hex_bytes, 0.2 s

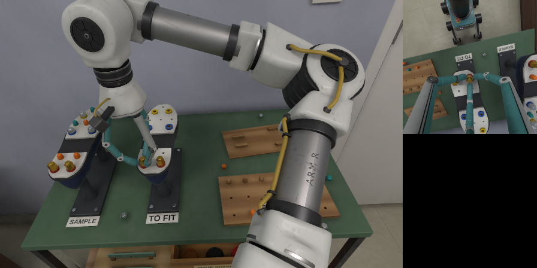R -159 407 373, -1 100 0, -74 0 67, 19, tips 0 -15 199, 14 8 199, -14 8 199. Base. Camera 590, -4 67 74, 100 6 0

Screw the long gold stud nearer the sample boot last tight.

805802802800802855ED88008008007E77E68008197F5800800800800
